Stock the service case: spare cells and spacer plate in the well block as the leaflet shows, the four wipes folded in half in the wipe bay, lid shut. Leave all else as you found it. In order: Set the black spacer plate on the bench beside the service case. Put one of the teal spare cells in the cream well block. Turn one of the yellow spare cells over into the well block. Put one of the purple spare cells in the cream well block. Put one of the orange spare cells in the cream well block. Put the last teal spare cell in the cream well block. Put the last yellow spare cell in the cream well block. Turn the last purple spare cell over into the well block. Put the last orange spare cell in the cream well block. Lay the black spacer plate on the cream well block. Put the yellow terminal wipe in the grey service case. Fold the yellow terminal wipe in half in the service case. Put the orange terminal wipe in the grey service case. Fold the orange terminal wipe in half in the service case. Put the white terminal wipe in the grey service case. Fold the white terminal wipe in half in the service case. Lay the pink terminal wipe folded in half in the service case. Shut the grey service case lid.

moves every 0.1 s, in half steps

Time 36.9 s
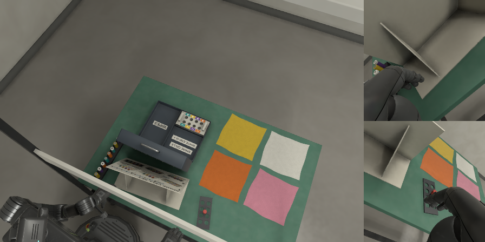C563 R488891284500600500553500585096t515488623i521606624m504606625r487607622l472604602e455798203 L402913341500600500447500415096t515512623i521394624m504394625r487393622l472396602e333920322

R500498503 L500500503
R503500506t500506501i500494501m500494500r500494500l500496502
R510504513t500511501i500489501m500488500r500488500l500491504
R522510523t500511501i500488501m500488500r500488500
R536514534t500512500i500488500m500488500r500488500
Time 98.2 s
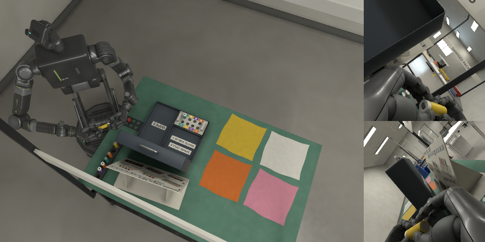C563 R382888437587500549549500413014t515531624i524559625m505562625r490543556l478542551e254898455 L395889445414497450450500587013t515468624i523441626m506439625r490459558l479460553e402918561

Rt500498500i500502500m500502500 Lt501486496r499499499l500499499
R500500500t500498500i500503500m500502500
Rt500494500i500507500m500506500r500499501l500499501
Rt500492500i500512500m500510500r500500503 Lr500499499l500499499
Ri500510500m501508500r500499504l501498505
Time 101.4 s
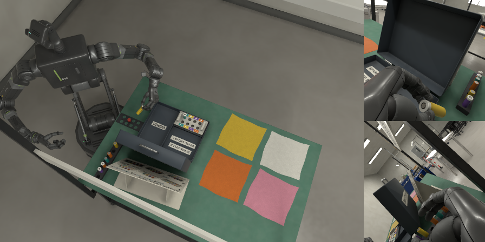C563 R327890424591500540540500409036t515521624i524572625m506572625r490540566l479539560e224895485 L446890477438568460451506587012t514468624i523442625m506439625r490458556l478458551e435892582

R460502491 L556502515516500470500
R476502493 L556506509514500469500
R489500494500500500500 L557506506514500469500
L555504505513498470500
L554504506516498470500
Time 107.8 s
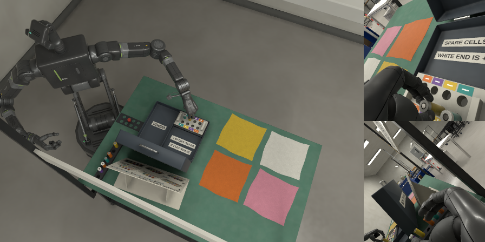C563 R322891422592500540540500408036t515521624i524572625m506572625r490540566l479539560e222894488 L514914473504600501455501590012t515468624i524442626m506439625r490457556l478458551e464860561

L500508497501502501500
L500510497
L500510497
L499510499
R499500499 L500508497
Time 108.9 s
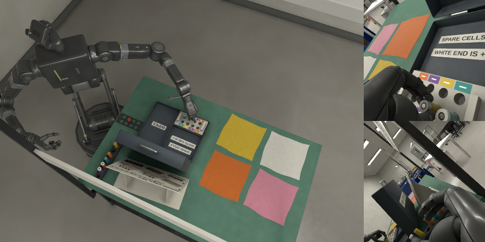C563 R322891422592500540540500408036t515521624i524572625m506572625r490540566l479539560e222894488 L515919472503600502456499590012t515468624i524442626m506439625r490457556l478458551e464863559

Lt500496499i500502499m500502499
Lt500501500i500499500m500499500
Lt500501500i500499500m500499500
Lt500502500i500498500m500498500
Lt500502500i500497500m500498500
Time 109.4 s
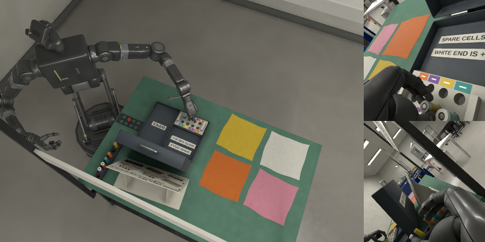C563 R322891422592500540540500408036t515521624i524572625m506572625r490540566l479539560e222894488 L515919472503600502456499590016t514470625i524441626m506437625r490457556l478458551e464863559

Lt500505500i500493500m500495500r500501501l500501501
Lt500505500i500492500m500495500r500500503l500500503
Lt501503500r500501504l500501504
Lr500501503l501503504
Lr500503504l501502505
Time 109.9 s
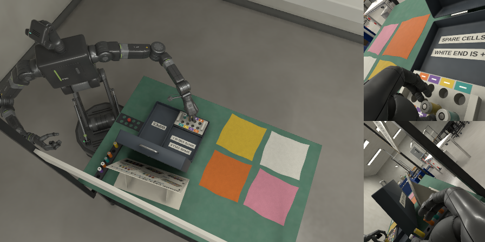C563 R322891422592500540540500408036t515521624i524572625m506572625r490540566l479539560e222894488 L515919472503600502456499590028t515475625i524432626m506432625r490458559l478459554e464863559

Lr500502504l500500503
Ll500499503
Lr500500502l500500502
Lr500500502
Lt500502500i499498500m500498500r500500502
L499492499t500505500i499495500m500495500
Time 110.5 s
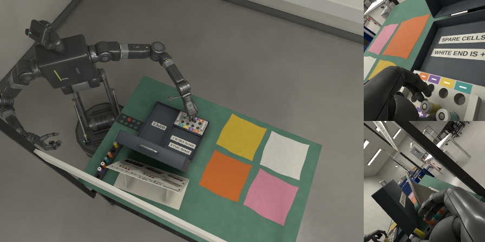C563 R322891422592500540540500408036t515521624i524572625m506572625r490540566l479539560e222894488 L515919472503600502456499590030t515476625i524431626m506430625r490460565l478461559e464863559

L497482500l501500500
L493470501t500503500i500497500
L483462503
L466462508499500501500e494492528
L449466514e484522535
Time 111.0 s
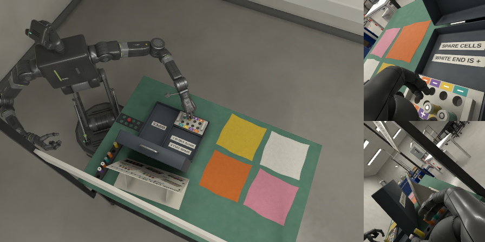C563 R322891422592500540540500408036t515521624i524572625m506572625r490540566l479539560e222894488 L510911474502600501456500590038t515480625i523427626m506426625r490460566l479461559e464859563

L433474521500500503500e474540542
L422478523499500504500
L418484525
L416486523
L415488516500500503500
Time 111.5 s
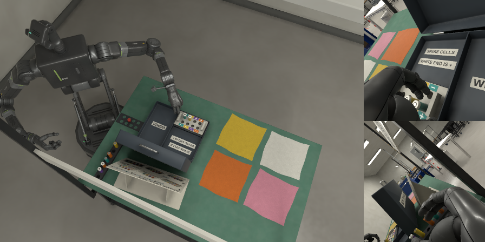C563 R322891422592500540540500408036t515521624i524572625m506572625r490540566l479539560e222894488 L488906481501600500456500590038t515480625i523427626m506426625r490460566l479461559e455871574

L414494506
L411498501500498503500
L411500495
L411502492500498500500
L411502492e499500501
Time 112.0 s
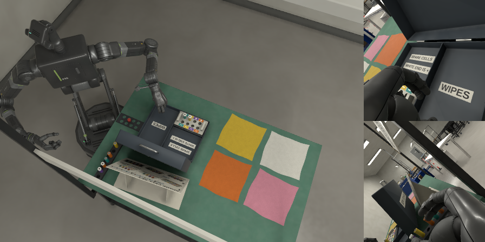C563 R322891422592500540540500408036t515521624i524572625m506572625r490540566l479539560e222894488 L466905481500600500454501589038t515480625i523427626m506426625r490460566l479461559e450877579

L410502491501498501500
L411502489501498501500
L415502482500496500500
L418502474499494501500
L431502467500492503500
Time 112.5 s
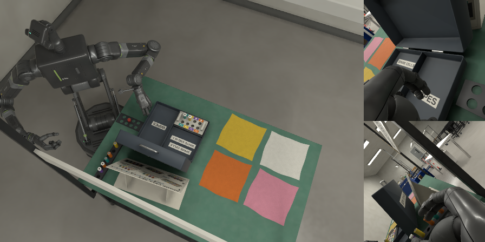C563 R322891422592500540540500408036t515521624i524572625m506572625r490540566l479539560e222894488 L440906477500600499451501587038t515480625i523427626m506426625r490460566l479461559e454874572

L440502464501490501500
L442502464501490501500
L440502461500488500500
L437504456500488500500
L433504451500490500500
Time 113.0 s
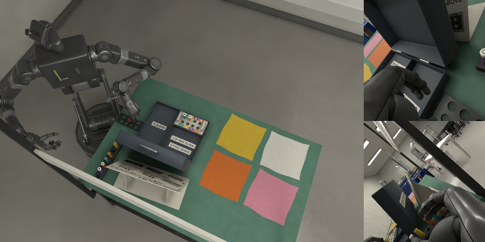C563 R322891422592500540540500408036t515521624i524572625m506572625r490540566l479539560e222894488 L424907466500600500441500581038t515480625i523427626m506426625r490460566l479461559e456885548

L434504447501490501500
L443504444501490501500
L452506443500490500500
L464508443500492500500
L471510442499494501500
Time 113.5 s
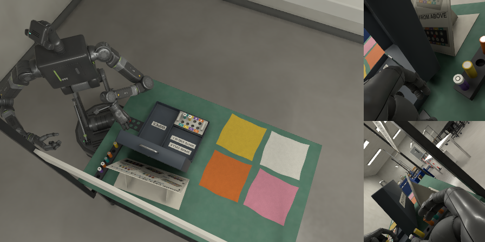C563 R322891422592500540540500408036t515521624i524572625m506572625r490540566l479539560e222894488 L410909450500600500434500575038t515480625i523427626m506426625r490460566l479461559e442898521

L472510440499494501500
L474510442500494500500e469502446
L478512446
L483516455499496499500
L488524470
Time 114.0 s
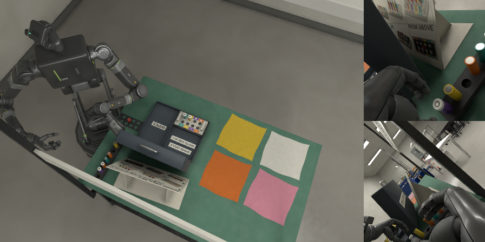C563 R322891422592500540540500408036t515521624i524572625m506572625r490540566l479539560e222894488 L404913436500600500431500572038t515480625i523427626m506426625r490460566l479461559e434900508

L492528480499498501500
L497530491
L501528499
L501522501
L501512501
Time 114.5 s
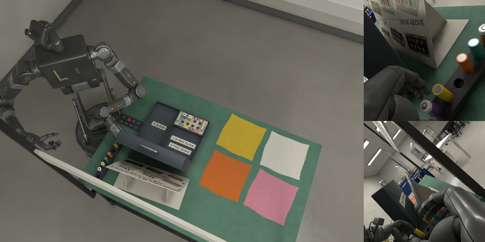C563 R322891422592500540540500408036t515521624i524572625m506572625r490540566l479539560e222894488 L403920434500600500430500572038t515480625i523427626m506426625r490460566l479461559e431902509

hold
L503500500
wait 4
L503500503
L506500503
hold
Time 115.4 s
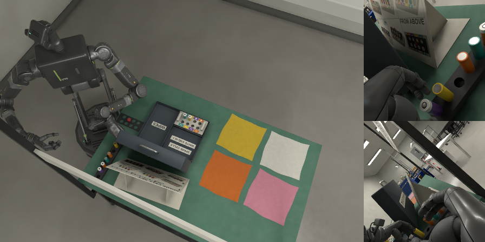C563 R322891422592500540540500408036t515521624i524572625m506572625r490540566l479539560e222894488 L403921434500600500430500572038t515480625i523427626m506426625r490460566l479461559e432902510

hold
hold
Lt500494500i500505500m500505500
Lt500493500
Li500506500m500505500
Lt500495500i500506500m500505500
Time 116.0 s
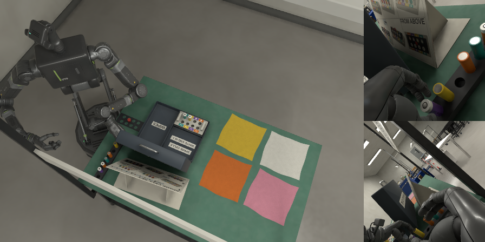C563 R322891422592500540540500408036t515521624i524572625m506572625r490540566l479539560e222894488 L403921435500600500430500572026t515473625i523433626m506432625r490460566l479461559e432902510

Lt500495500i500506500m500505500
Lt500495500i500506500m500505500
Lt500495500i500506500m500505500
Lt500499500i500506500m500505500
Li500501500m500505500
